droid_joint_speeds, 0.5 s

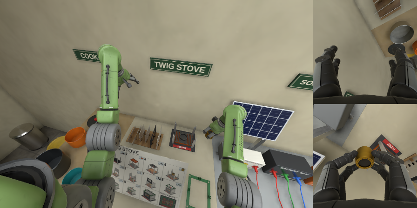R joints 10 -5 76 39 51 -124 -89, 582 -250 182, 20 10 -98, -56 83 -3, 31, tips 19 -24 146, 18 23 146, -18 22 146, -18 -22 146. L joints 10 21 78 39 58 -145 9, 641 295 429, 45 8 -89, -71 64 -30, 126, tips 18 74 147, 18 -74 147, -18 -74 147, -18 74 147. Torso joints 819. Base. Camera 118 14 812, 73 13 -67, 18 -98 0

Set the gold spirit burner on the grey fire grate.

[-0.42, 0.12, 0.09, -0.13, -0.10, 0.07, 0.59, 0.87, 0.000, 0.000, 0.000, 0.000, 0.000, 0.000, 0.000, 0.000, 0.000, 0.000, 0.000, 0.000, 0.00, 0.01, -0.01, 0.00, -0.01, 0.01, 0.00, 0.00, 0.000, 0.000, 0.000, 0.000, 0.000, 0.000, 0.000, 0.000, 0.000, 0.000, 0.000, 0.000, 0.000, 0.000, 0.000, 0.000]
